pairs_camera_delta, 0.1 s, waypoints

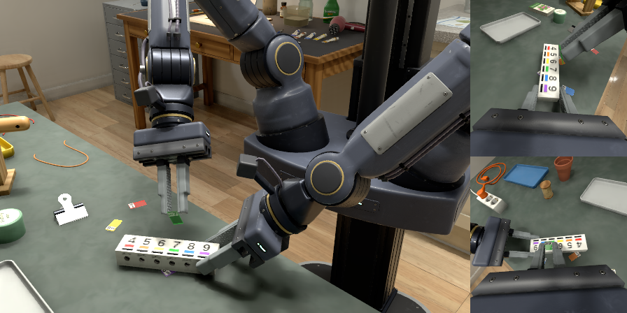R -90 74 683, 7 96 -28, -98 12 18, 14. L -37 144 679, -75 51 42, 17 -46 87, 40. Camera 1261, -1 -89 -46

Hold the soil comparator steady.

R: position x=+2 y=+3 z=-8 rotation rx=-5.3 ry=+0.1 rz=+3.9 grip=-4 | L: position x=+0 y=+0 z=-1 rotation rx=-0.3 ry=-0.5 rz=+0.5 grip=-7
